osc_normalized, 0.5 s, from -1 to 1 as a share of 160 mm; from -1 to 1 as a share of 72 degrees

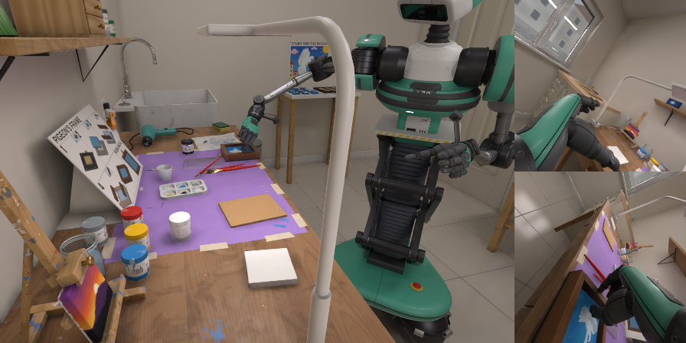R 249 -618 794, 40 -33 -85, 77 63 11, 13, tips 15 28 125, 14 68 126, 7 43 74, -10 40 66, -22 39 59. L 474 45 962, 65 -75 -12, -74 -58 -35, 96, tips 15 12 123, 21 -106 124, 4 -106 125, -13 -107 122, -28 -104 102. Base. Camera 1264 31 1223, -79 -45 -41, -50 87 1

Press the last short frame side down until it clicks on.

[0.012, 0.008, 0.062, 0.000, 0.000, 0.000, 0.79, 0.000, 0.000, 0.000, -0.002, 0.034, 0.005, 0.000, 0.000, 0.000, 0.000, 0.000, 0.000, 0.000, 0.000, 0.000, 0.000, 0.000, 0.000, 0.000, 0.000, 0.000, -1.00, 0.000, 0.000, 0.000, 0.000, 0.000, 0.000, 0.000, 0.000, 0.000, 0.000, 0.000, 0.000, 0.000, 0.000, 0.000, 0.000, 0.000, 0.000]
